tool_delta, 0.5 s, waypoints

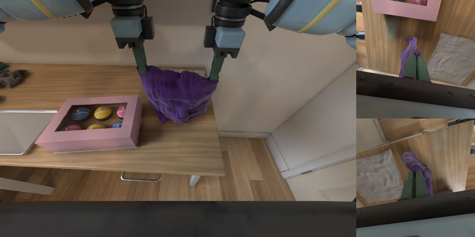R 106 197 318, -1 100 0, -6 0 -100, 4. L -100 181 325, 1 100 -1, 2 1 100, 2. Base. Head 0 52. Camera 401, 0 79 61, 100 0 0

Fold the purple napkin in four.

R507480439500501498502 L506519449500500501498 B500500500 E500500
